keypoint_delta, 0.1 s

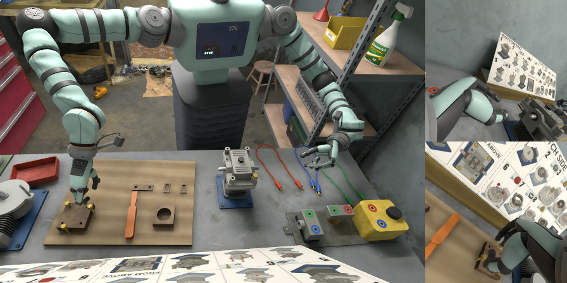R -290 563 326, 0 100 0, -18 0 -98, 12, tips 14 22 91, 14 57 92, 5 36 62. L 313 521 439, -96 26 -8, -9 0 100, 12, tips 13 -22 104, 13 -56 105, 5 -37 62. Base. Camera 678, 4 72 69, 100 -6 0

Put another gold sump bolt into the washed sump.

R479530498502500505500500496t500500500i500500500m500500500 L500500500500500504501500495t500500500i500500500m500500500 B500500500
